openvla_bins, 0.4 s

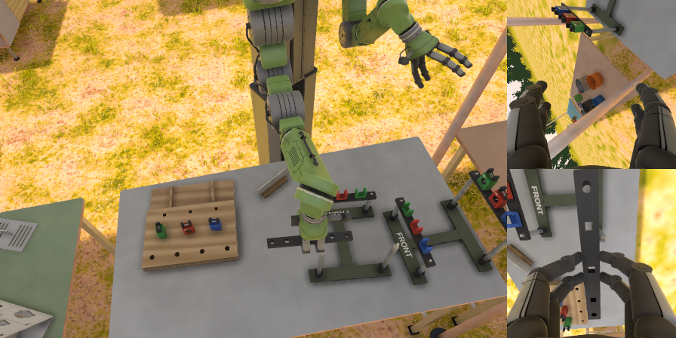R 154 191 932, 8 57 82, 4 82 -57, 19, tips 18 -18 145, 18 17 145, -18 18 145, -18 -17 145. L 569 -283 1031, 69 69 21, -29 -1 96, 126, tips 18 74 147, 18 -74 147, -18 -74 147, -18 74 147. Base. Camera 1139, -9 -57 -81

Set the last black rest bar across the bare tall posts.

203 135 116 128 127 127 9 128 128 128 128 128 128 128 128 128 128 128 128 128 128 128 128 128 128 255 128 128 128 128 128 128 128 128 128 128 128 128 128 128 128
